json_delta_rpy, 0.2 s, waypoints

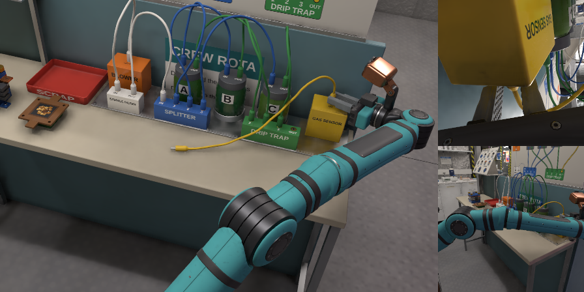R 1057 -199 126, 23 97 -8, -97 23 0, 20. Camera -41 -331 860, 69 29 -67, 45 -89 7

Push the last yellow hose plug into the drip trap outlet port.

{"arm": {"position": {"x": -5.0, "y": -12.3, "z": 3.3}, "rotation": {"roll": -0.2, "pitch": 0.1, "yaw": -0.5}}}
